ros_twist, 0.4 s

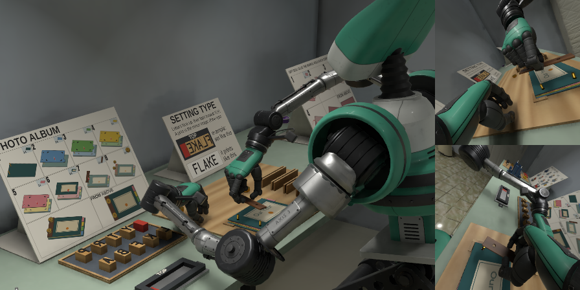R 432 20 848, -9 0 -100, 26 97 -2, 10, tips 18 29 107, 18 63 108, 6 45 64, -10 42 57, -22 41 52. L 540 70 805, -4 -51 -86, -25 84 -49, 12, tips 15 -34 124, 21 -61 126, 4 -61 125, -12 -61 122, -28 -64 109. Base. Camera -424 1378 1522, 55 -78 -31, -82 -57 0

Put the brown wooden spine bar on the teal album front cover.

right_twist: {linear: {x: -0.027, y: 0.030, z: -0.052}, angular: {x: 0.03, y: 0.02, z: 0.48}}
right_gripper: {position: 0.000}
right_thumb: {thumb_x: 0.000, thumb_y: 0.000, thumb_z: 0.000}
right_index: {index_x: 0.000, index_y: 0.000, index_z: 0.000}
right_middle: {middle_x: 0.000, middle_y: 0.000, middle_z: 0.000}
right_ring: {ring_x: 0.000, ring_y: 0.000, ring_z: 0.000}
right_little: {little_x: 0.000, little_y: 0.000, little_z: 0.000}
left_twist: {linear: {x: 0.000, y: 0.000, z: 0.000}, angular: {x: 0.00, y: 0.00, z: 0.00}}
left_gripper: {position: 0.032}
left_thumb: {thumb_x: 0.000, thumb_y: 0.000, thumb_z: 0.000}
left_index: {index_x: 0.000, index_y: 0.000, index_z: 0.000}
left_middle: {middle_x: 0.000, middle_y: 0.000, middle_z: 0.000}
left_ring: {ring_x: 0.000, ring_y: 0.000, ring_z: 0.000}
left_little: {little_x: 0.000, little_y: 0.000, little_z: 0.000}
cmd_vel: {linear: {x: 0.000, y: 0.000}, angular: {z: 0.000}}
